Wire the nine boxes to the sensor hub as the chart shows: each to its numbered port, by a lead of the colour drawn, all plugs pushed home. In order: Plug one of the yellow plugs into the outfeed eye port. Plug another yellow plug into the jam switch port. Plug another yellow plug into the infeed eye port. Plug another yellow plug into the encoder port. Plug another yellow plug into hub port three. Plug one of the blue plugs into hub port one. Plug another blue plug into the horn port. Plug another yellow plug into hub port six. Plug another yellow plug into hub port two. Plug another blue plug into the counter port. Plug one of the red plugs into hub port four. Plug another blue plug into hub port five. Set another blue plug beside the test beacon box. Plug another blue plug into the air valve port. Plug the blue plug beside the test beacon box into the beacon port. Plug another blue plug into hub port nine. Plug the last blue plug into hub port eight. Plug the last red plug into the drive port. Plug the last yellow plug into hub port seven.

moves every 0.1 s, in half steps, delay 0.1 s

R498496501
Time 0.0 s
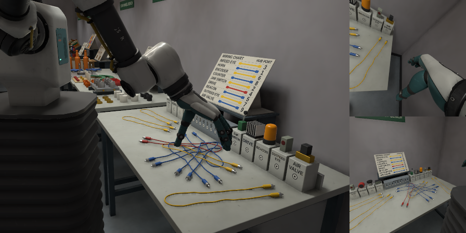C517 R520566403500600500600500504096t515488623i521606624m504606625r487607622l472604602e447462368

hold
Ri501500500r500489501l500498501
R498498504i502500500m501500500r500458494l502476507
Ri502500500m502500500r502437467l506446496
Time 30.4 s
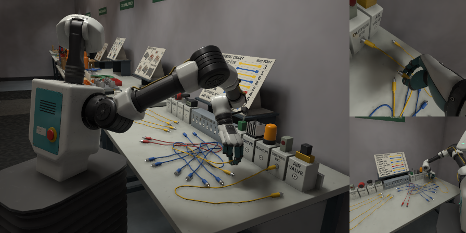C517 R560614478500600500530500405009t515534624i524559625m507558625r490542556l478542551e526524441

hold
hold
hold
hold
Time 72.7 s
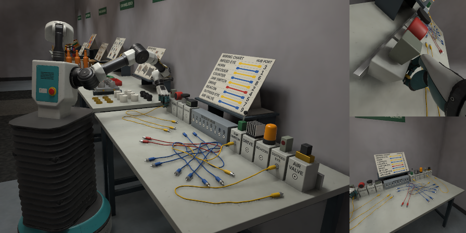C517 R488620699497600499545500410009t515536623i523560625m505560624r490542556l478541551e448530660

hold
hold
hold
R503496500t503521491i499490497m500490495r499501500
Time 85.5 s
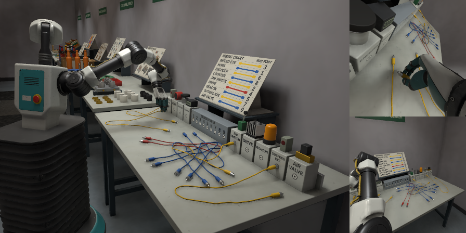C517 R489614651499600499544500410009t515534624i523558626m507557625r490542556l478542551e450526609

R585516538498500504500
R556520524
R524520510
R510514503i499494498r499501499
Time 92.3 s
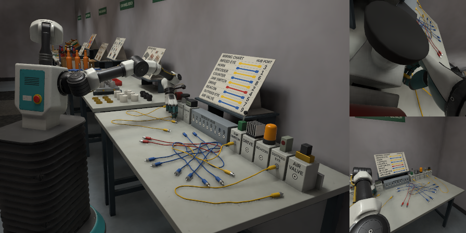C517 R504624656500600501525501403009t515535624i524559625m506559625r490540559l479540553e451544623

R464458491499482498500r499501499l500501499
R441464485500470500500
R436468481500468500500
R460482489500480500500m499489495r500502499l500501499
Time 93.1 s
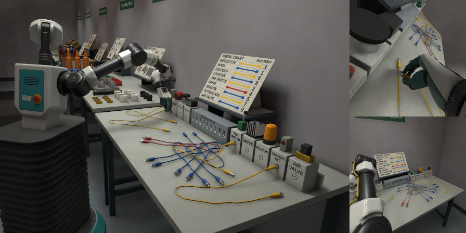C517 R493614653500600501544500410009t515535624i524559625m506559625r490543556l478542551e450528613

hold
R511496505498502501500
R532496514500504503500
R547512521498506504500
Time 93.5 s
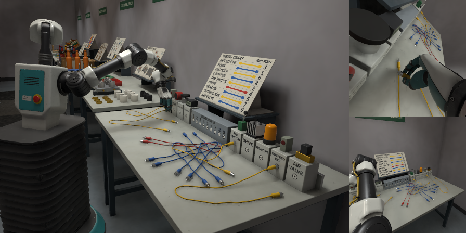C517 R494614653500600500544500410009t515535624i524559625m506559625r490543556l478542551e450529614

R549532522498506504500
R541532520498504501500
R532512514
R520498508
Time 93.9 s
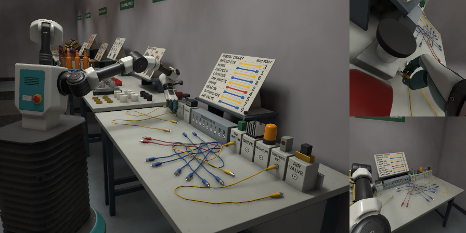C517 R504620658497600498540500408009t515535624i524559625m506559625r490543556l478542551e450540623

R510494503
R507496503
R507496503
R506496501
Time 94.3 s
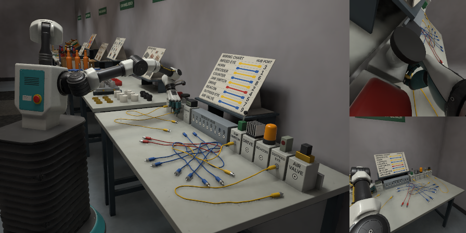C517 R507620660497600499540500408009t514534624i524558625m506559625r490543556l478542551e450544625

hold
hold
R501496502
R504496502t506527490i498488496m500487494
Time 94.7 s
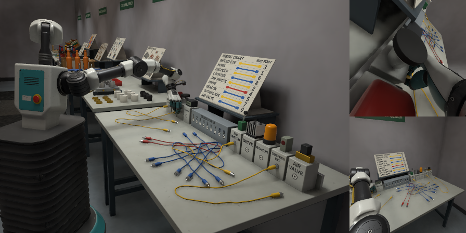C517 R508620660497600499540500409009t513534624i524558625m506559625r490543556l478542551e450546626

R507496503t506527488i497487495
R510496503m499486493
R511496505t507527489
R511496505t508527489
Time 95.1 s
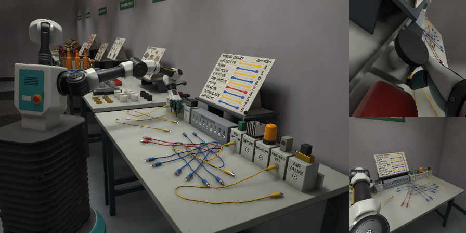C517 R509620661497600498540500408008t512535624i523558625m507559625r490543556l478542551e450548627

R511496505
hold
R507494503
hold
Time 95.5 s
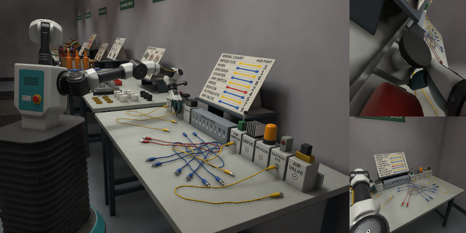C517 R510620661497600498540500408009t512535624i522558625m506559625r490543556l478542551e450550628

hold
R506494501502500496500t510527489
R502494499504500495500
R498494497504500492500
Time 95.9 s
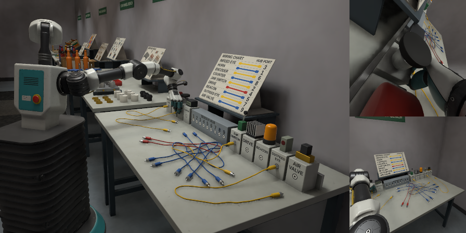C517 R510620661497600498540500408008t512535624i522558625m506559625r490543556l478542551e449550628

R494494495504500492500
R491494494504500492500
R491494494
R494494495500500497500
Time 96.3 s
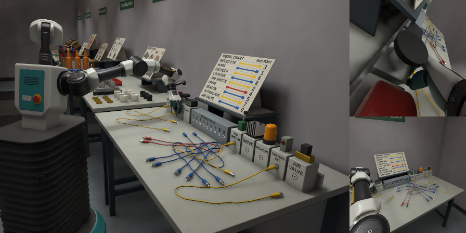C517 R509620661501600501540500408009t514535624i523558625m506559625r490543556l478542551e450544625

R495494496
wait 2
Rt504515496i499493498m500493497
Rt499500500i500500501m500499500
Rt500498500i500502500m500502500
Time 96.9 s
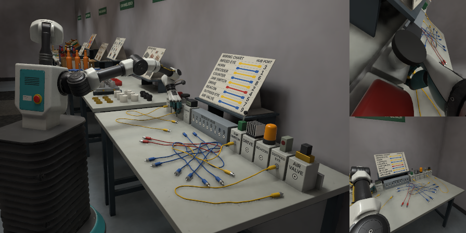C517 R509620661502600501540500409009t514534624i523558625m506559625r490543556l478542551e450543625

Rt500497500i500504500m500504500
Rt500494499i500507499m500507499r500499502l500499501
Rt501495499m500505500r500500504l501498505
Rt501497500r500499503l500499503
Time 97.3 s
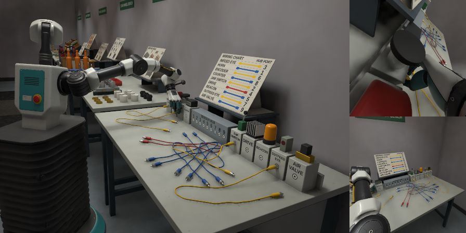C517 R509620661502600501540500408018t514530625i523563626m506563625r490543556l478542551e450543625

Rt501500500i501501500r500498506l501498505
Rl501499504
Rr500501503
R498486497r500500502l500500502
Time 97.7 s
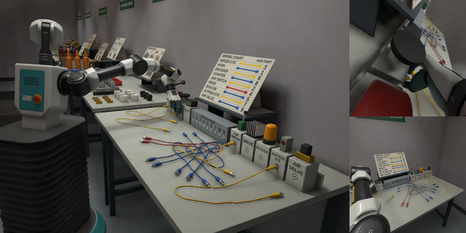C517 R509620661502600501540500408023t515527624i524566625m506566625r490540563l479539557e450543625

R498470497r500500502
R479458488500506500500l500500501
R448454471501516502500r500499501
R441462461504536502500
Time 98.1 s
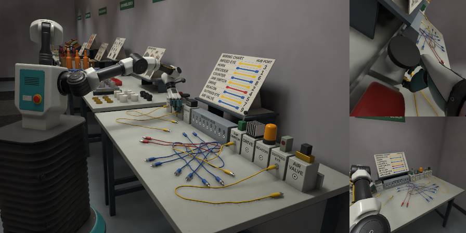C517 R508616660502600501539500408023t515527624i524566625m506566625r490541565l478539559e450540623

R462478460505558504500
R483496465505576504500
R493502469507582503500
R491500470508582501500
